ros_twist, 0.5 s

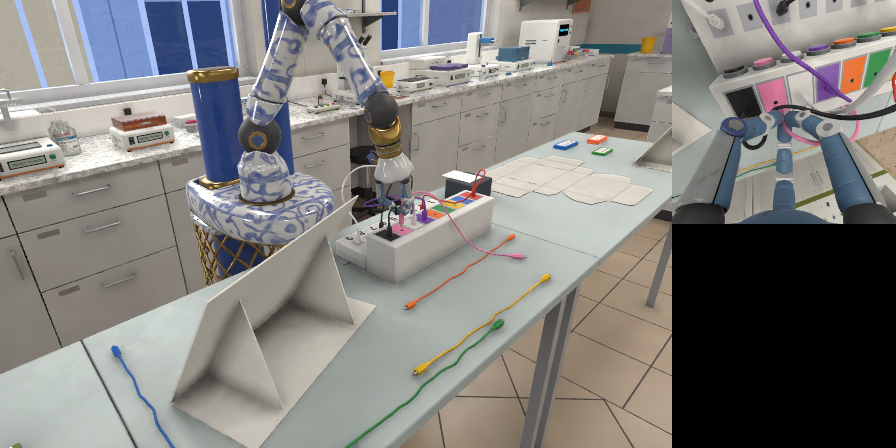R 416 167 165, 7 22 -97, 65 73 21, 3, tips 0 -11 146, 7 5 147, -7 5 147. Base. Camera 1070 -587 593, -70 58 -42, 65 76 -4

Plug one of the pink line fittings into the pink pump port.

twist: {linear: {x: 0.009, y: 0.000, z: -0.024}, angular: {x: 0.00, y: 0.00, z: 0.00}}
gripper: {position: 0.000}
thumb: {thumb_x: 0.000, thumb_y: 0.000, thumb_z: 0.000}
index: {index_x: 0.000, index_y: 0.000, index_z: 0.000}
middle: {middle_x: 0.000, middle_y: 0.000, middle_z: 0.000}
cmd_vel: {linear: {x: 0.000, y: 0.000}, angular: {z: 0.000}}
